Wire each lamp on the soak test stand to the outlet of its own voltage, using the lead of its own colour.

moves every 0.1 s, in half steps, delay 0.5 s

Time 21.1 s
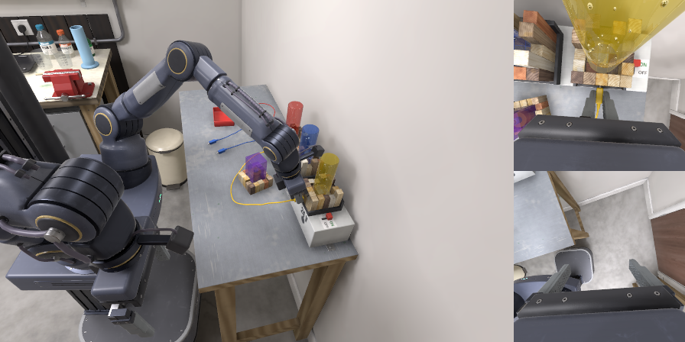C544 R463618300514599501503500400110e378558308 L536662389532594509524501403012e459579429

L496500502
L494500501
L494498501
hold
hold
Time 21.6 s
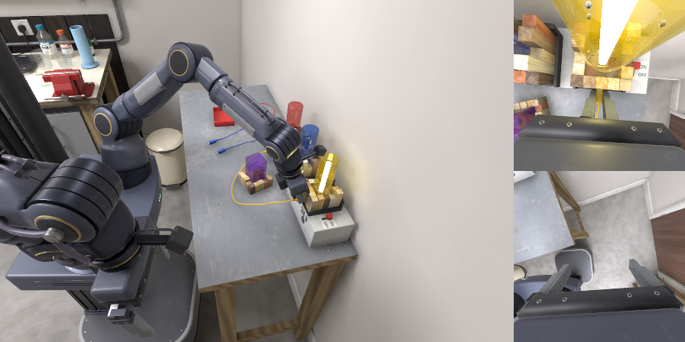C544 R463618300514599501503500400110e378558308 L537662389532594509524501403012e460580429

L494498501500500500516
hold
hold
hold
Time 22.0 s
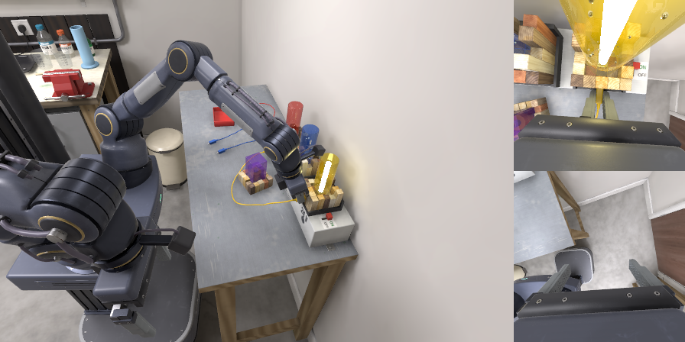C544 R464618300514599501503500400110e378558308 L537662389534594508524500403012e459579429

hold
hold
L495488504
L490468508
L476452525500508500500
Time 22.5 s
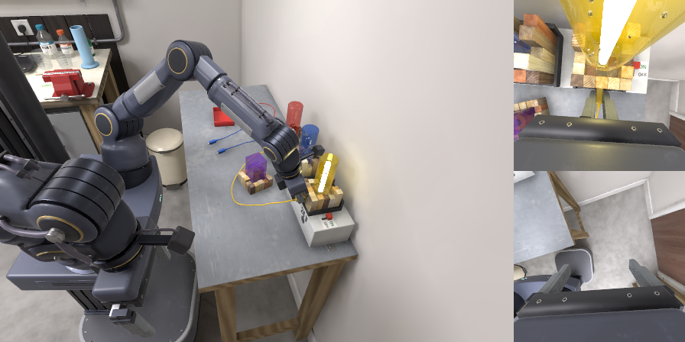C544 R464618300514599501503500400110e377558308 L537662389534594509524500403017e459579429

L457450551500520500500
L448454571499530502500
L444460583501536503500
L450468584501538503500
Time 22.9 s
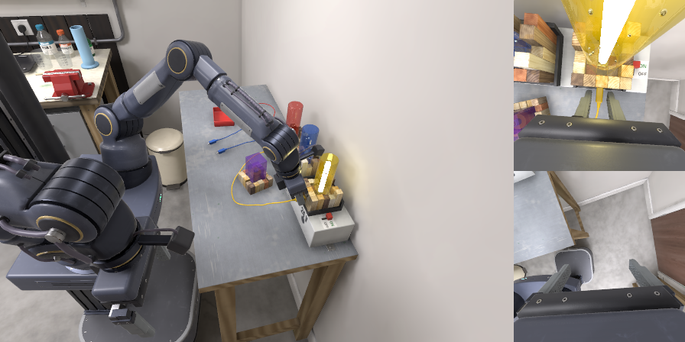C544 R464618300514599501503500400110e377558308 L536662389534594509524500403028e458578429

L457470591501540503500
L466474595501538503500
L475476601501538503500
L482478601501538503500
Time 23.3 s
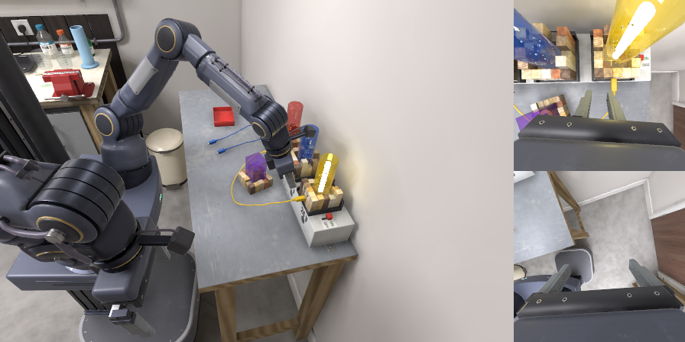C544 R464618300514599501503500400110e377558308 L529651399534594504510500401028e450569441

L487480604501540503500
L494482604502540501500
L498484602502538501500e485516548
L501488604503538502500
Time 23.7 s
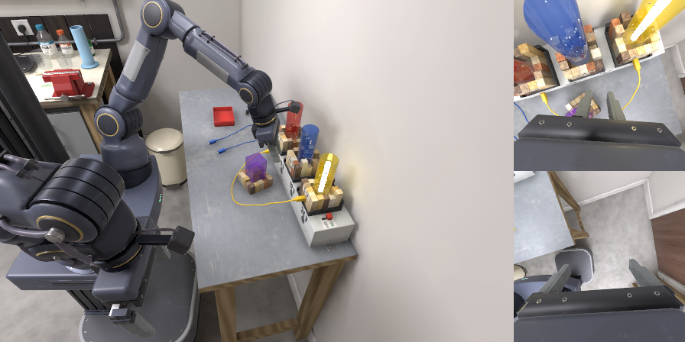C544 R464618300514599501503500400110e378558308 L520645418533594494481500402028e437563460

L502494602503538502500
L505504601502540501500
L505514601502540501500
L506526600503540502500
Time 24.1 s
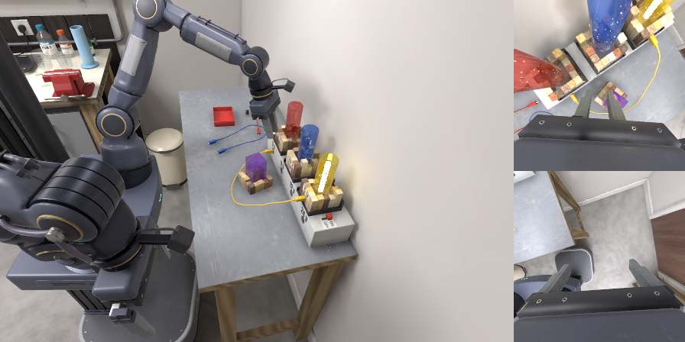C544 R464618300514599501503500400110e378558308 L517641438528595486457500410028e429563473

L508538594504538501500
L510552588503538499500
L509564580503538499500
L512572570504538501500
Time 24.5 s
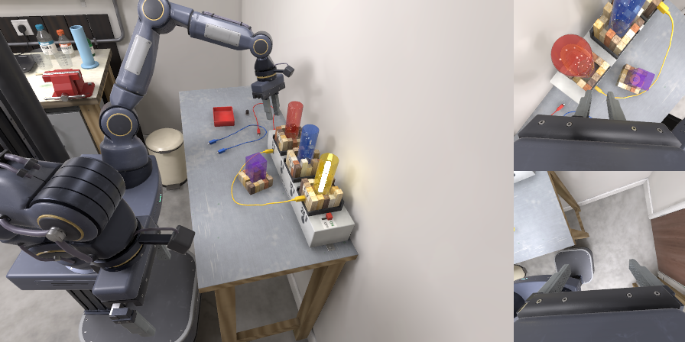C544 R464618300514599501503500400110e378558308 L518639463521595479430500428028e429568482

L511578567504540501500
L511578560503536499500
L509572552503532499500
L505562539503526499500
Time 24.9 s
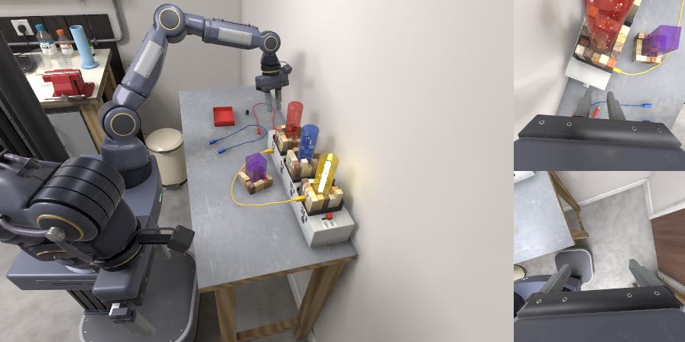C544 R464618300514599501503500400110e378558308 L521648484513596475412500452028e436578490

L505550522503518499500
L501532510503508499500
hold
L498500499
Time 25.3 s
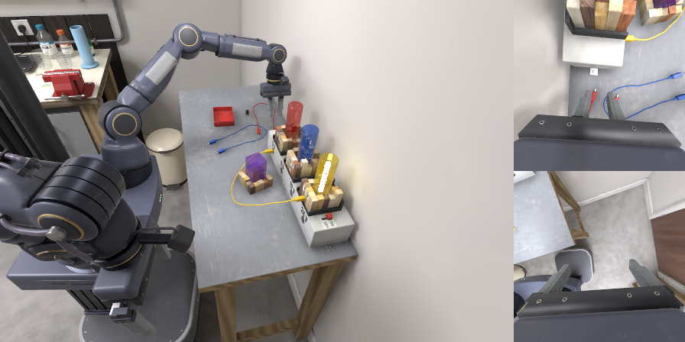C544 R464618300514599501503500400110e378558308 L523665499506596474402500479028e445593496

L499496497500500500500
hold
L498498499
hold
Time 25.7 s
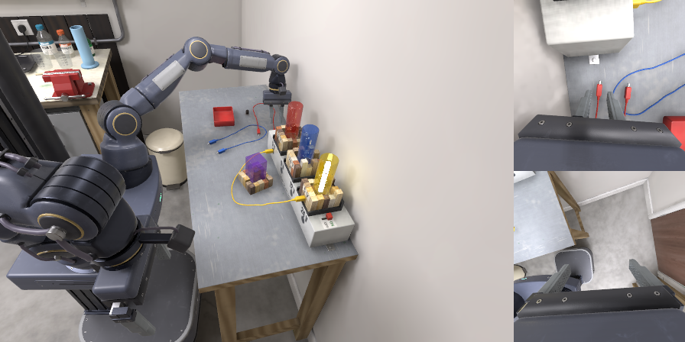C544 R464618300514599501503500400110e377558308 L525676505502597475400500493028e450603497

hold
L499498497
hold
hold
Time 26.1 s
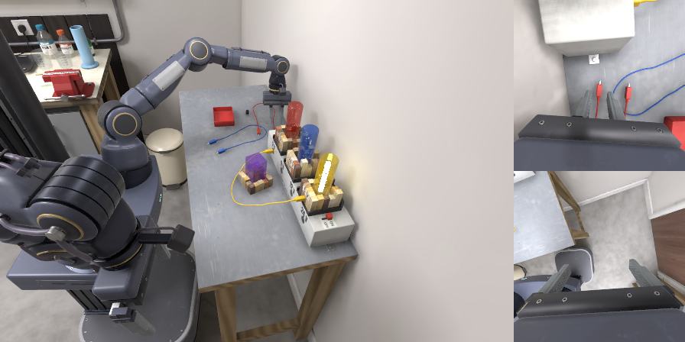C544 R464618300514599501503500400110e377558308 L525677505502597475400500493028e450603497

hold
L496512499
L496528499500502500500
L496536499
L497534501
L497526501
L498518499
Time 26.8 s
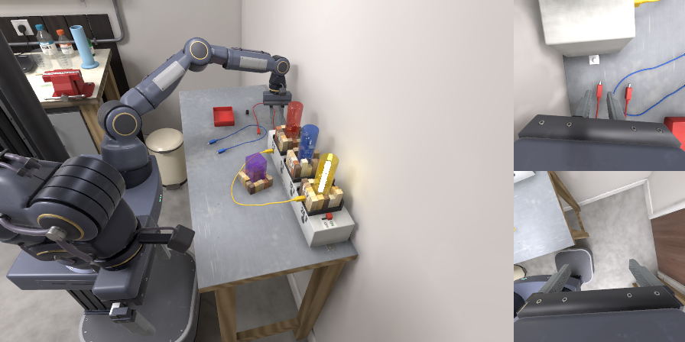C544 R464618300514599501503500400110e377558308 L525677504502597475400500493028e450603497

L498510499
L498506499
hold
hold
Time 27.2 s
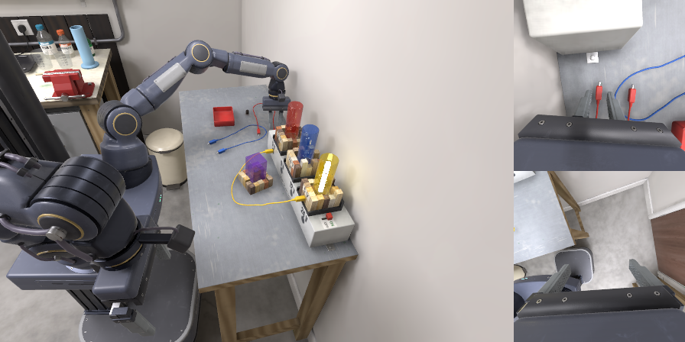C544 R464618300514599501503500400110e377558308 L524684504501597475400500494028e451606498

hold
L497498501500500500472
hold
hold
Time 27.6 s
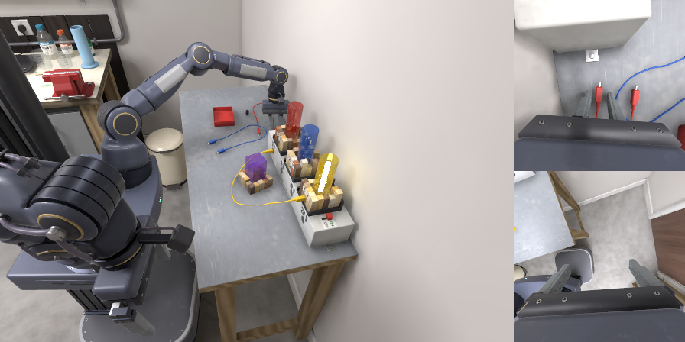C544 R464618300514599501503500400110e377558308 L524687504501597475400500494028e451608498

hold
hold
hold
L499486497
L501464496501498498500
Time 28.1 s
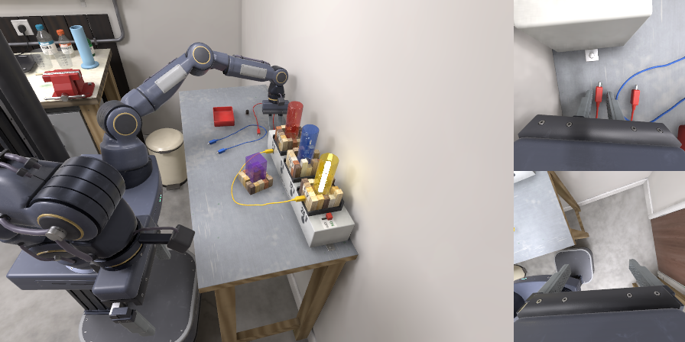C544 R464618300514599501503500400110e377558308 L524687505501597475400500494018e451608498

L504440486501484498500
L510424473500464500500
L514418464500452500500
L515418459498448499500e480446482
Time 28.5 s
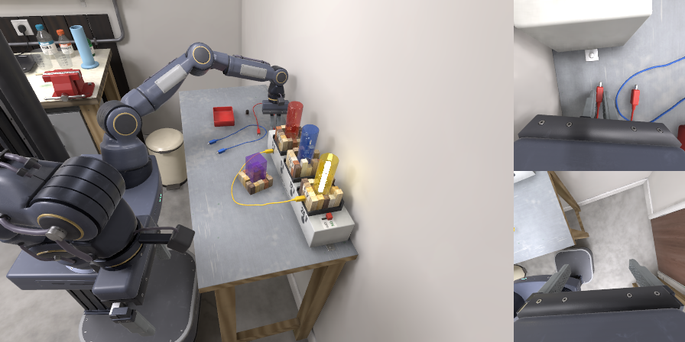C544 R464618300514599501503500400110e377558308 L524687505501597475400500494012e451608498

L506422454497446501500
L487432446499446502500
L465448444500444500500
L441472444500444500500
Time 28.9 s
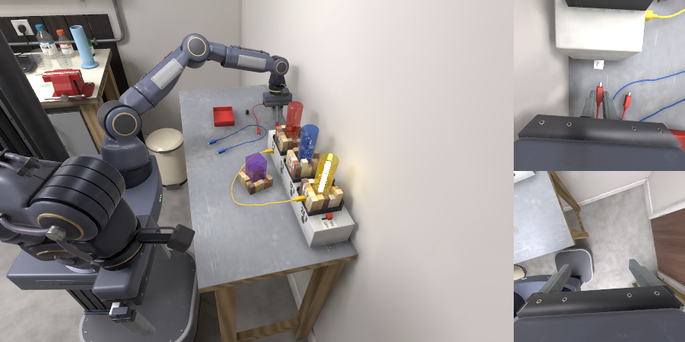C544 R464618300514599500503500400110e377558308 L526673501506597476403501476012e449600496

L428494450497446501500
L423506454497446501500
L424512452499446502500
L433512442499446502500
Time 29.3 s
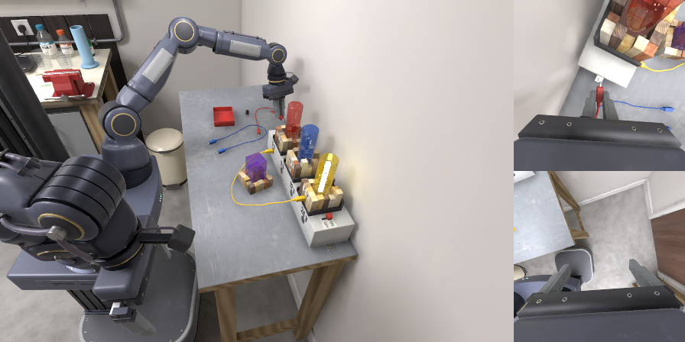C544 R464618300514599501503500400110e377558308 L526658490516597481421500439012e442586492

L455510430499446502500
L479508419499446502500
L505504415499446502500
L526504417500444500500
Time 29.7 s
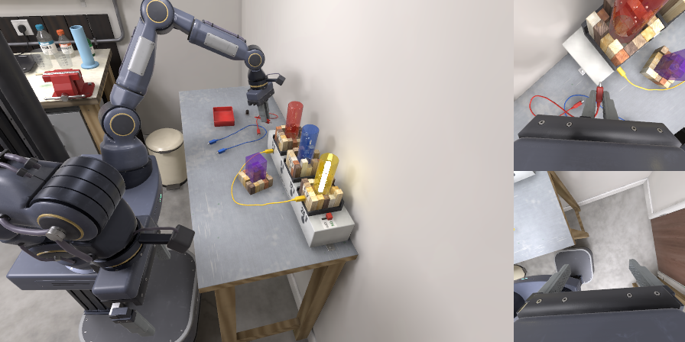C544 R464618300514599501503500400110e378558308 L511657479523597488453500412012e427569485

L539508437500452500500
L547512469498466499500
L542512491498480499500
L527506503
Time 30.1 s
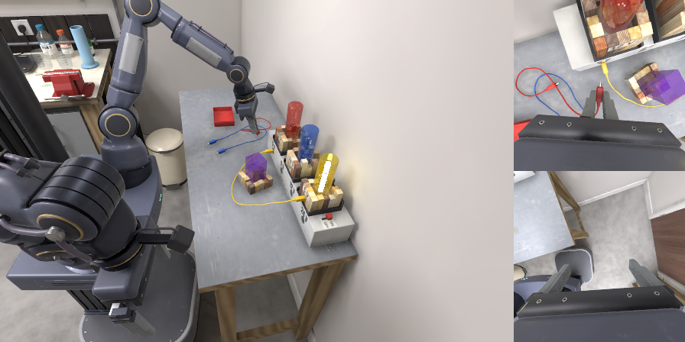C544 R464618300514599501503500400110e378558308 L503659464525597498491500400012e421562476

L511498505500498500500
hold
hold
hold
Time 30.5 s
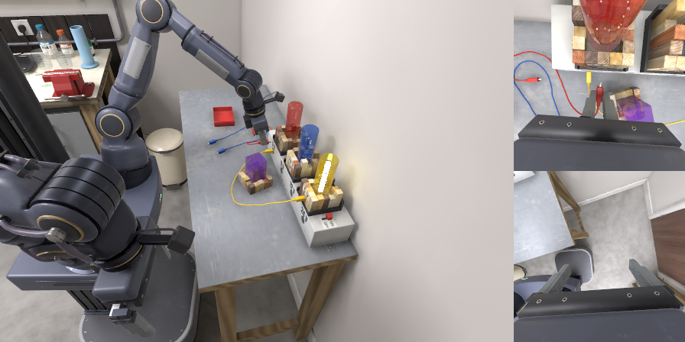C544 R464618300514599501503500400110e378558308 L512661452525597506522500402012e432563469

hold
hold
hold
hold
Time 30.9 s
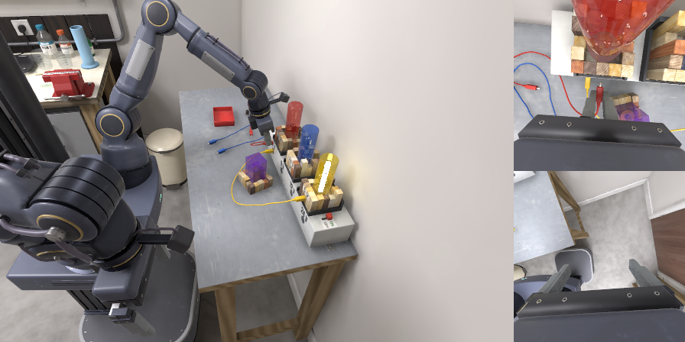C544 R464618300514599501503500400110e377558308 L515662453524597506524500403012e436565468

hold
hold
hold
hold
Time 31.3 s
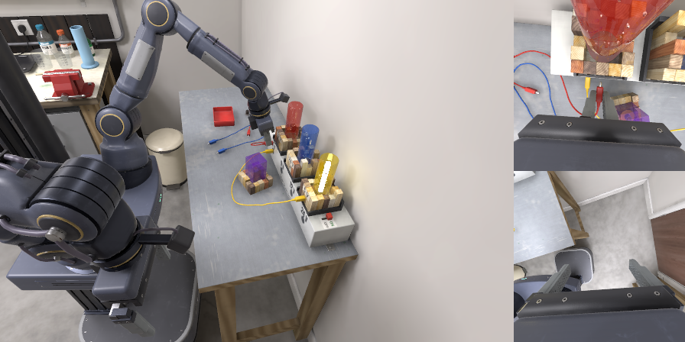C544 R464618300514599501503500400110e378558308 L515662453524597506524500403012e436565468

hold
hold
hold
hold
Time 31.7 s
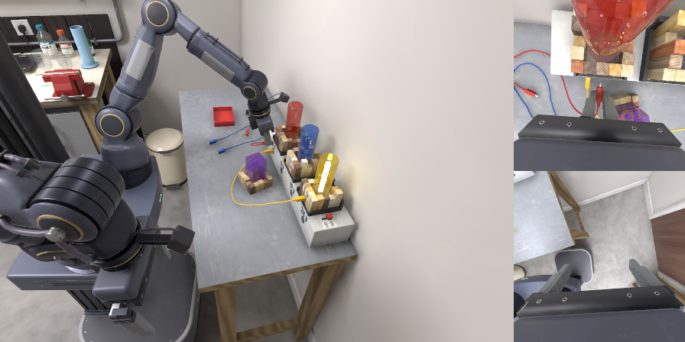C544 R464618300514599501503500400110e378558308 L515662453524597506524500403012e436565468

hold
L503500502
L509500504
L511500502
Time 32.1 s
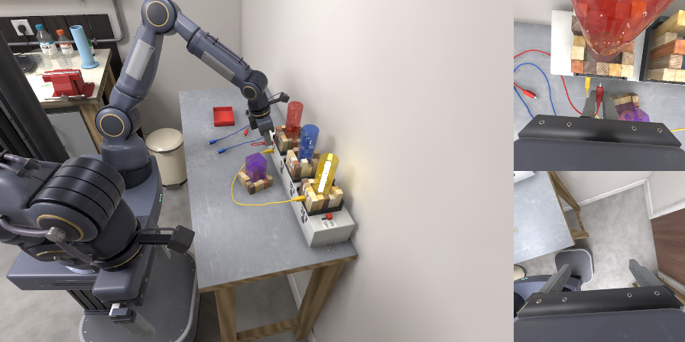C544 R464618300514599501503500400110e378558308 L515662453524597506524500403012e436565468

L511498502
L508498503
L507498504
L508498503
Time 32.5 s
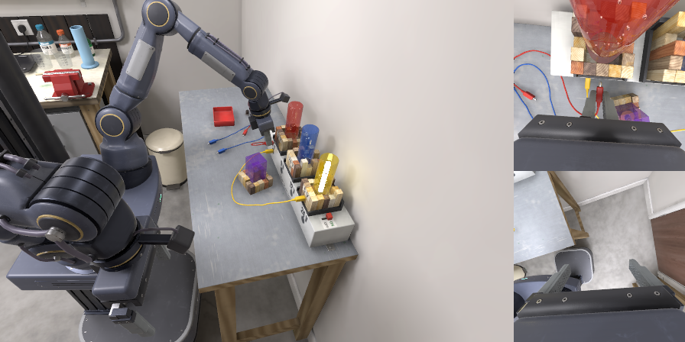C544 R464618300514599501503500400110e378558308 L515662453524597506524500403012e436565468

L511500502
L514500504
L514500504
L517500504
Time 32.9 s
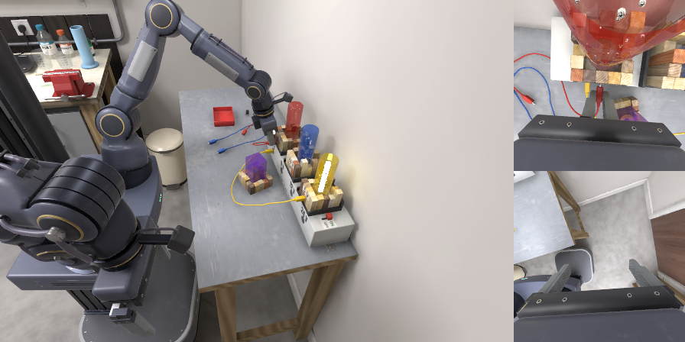C544 R464618300514599501503500400110e378558308 L518662454524597506524500403012e438566468

L517500504
L516500505
hold
hold
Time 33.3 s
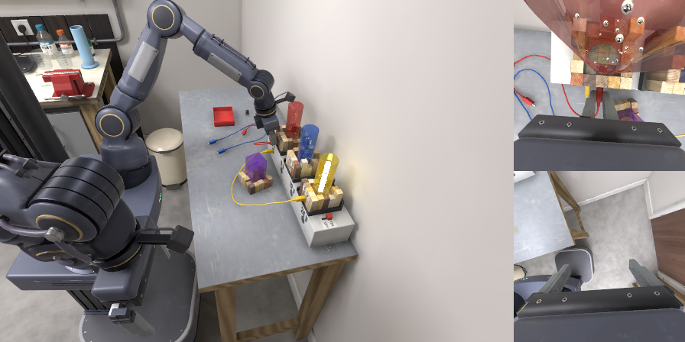C544 R463618300514599501503500400110e378558308 L520662454523597506524500403012e439567468

L505500503
L496500499
L494500498
L494500498
hold
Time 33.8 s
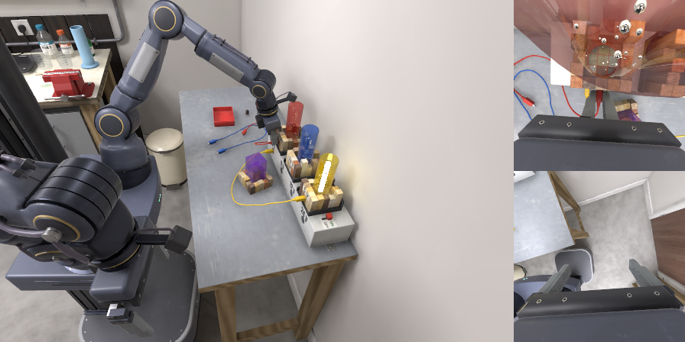C544 R463618300514599501503500400110e378558308 L520662454522597506524500403012e440568468

hold
L496500499500500500516
hold
hold
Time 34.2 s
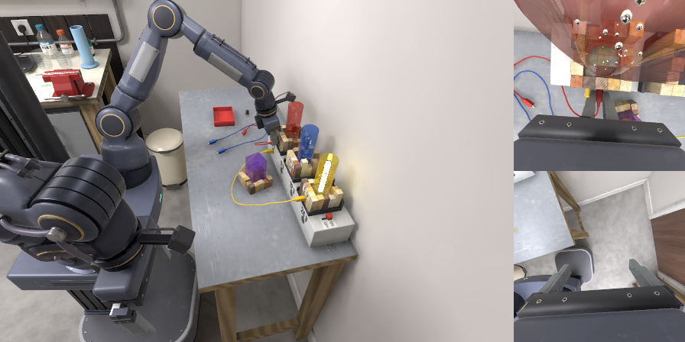C544 R464618300514599501503500400110e378558308 L520662454525597506524500403012e439567468

L496500499499500502500
hold
hold
L496488502
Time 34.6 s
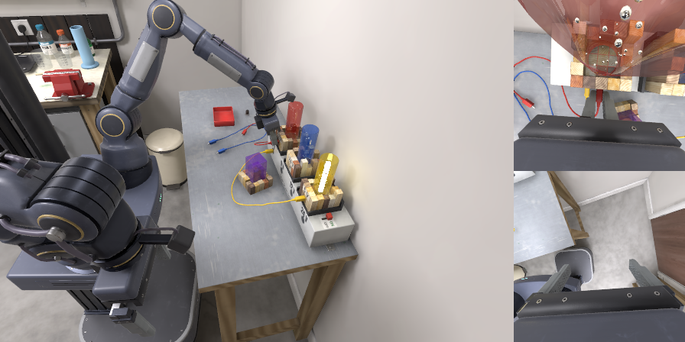C544 R464618300514599501503500400110e378558308 L520662454525597506524500403012e439567467

L489468505501504498500
L483464515501518498500
L477478531501538498500
L476498540499552497500e467502547
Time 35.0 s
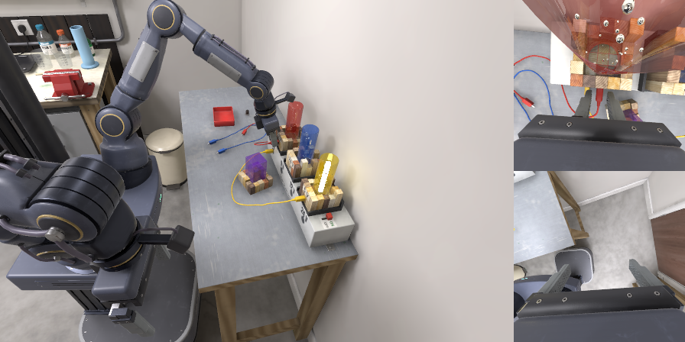C544 R464618300514599501503500400110e377558308 L520662454525597506524500403028e439567468

L476510544499556497500
L476514544499556497500
L475514541499556497500
L477512542499558497500
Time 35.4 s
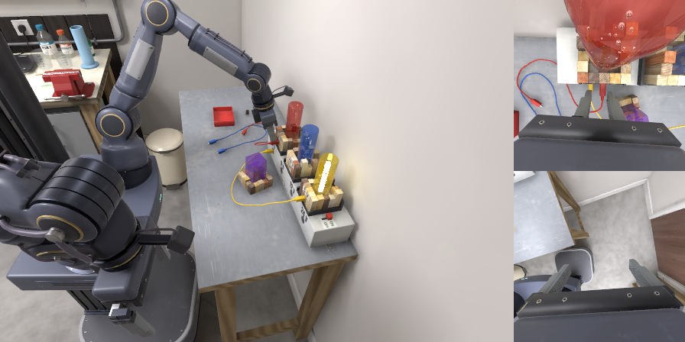C544 R464618300514599501503500400110e378558308 L518657456526597504514501401028e435565469

L477514542499558497500
L474516543501558498500
L473514542499558497500
L473514542499558497500
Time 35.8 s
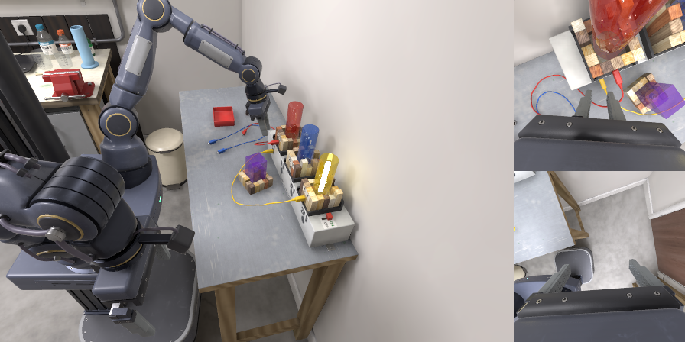C544 R464618300514599501503500400110e378558308 L513659466527596492473500404028e428566479

L473514542498556499500
L474514540498556499500
L474514543498556499500
L471514543498558499500
